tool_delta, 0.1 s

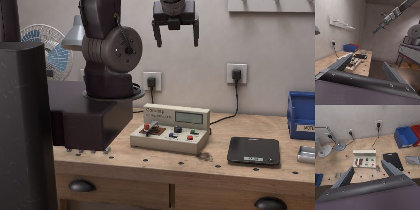R 57 208 1332, 10 75 65, 99 -3 -12, 97. L -372 338 1424, 99 7 -11, -11 9 -99, 110. Camera 614, 0 29 96, 100 1 0

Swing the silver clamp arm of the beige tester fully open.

R490480545501494505493 L500499500
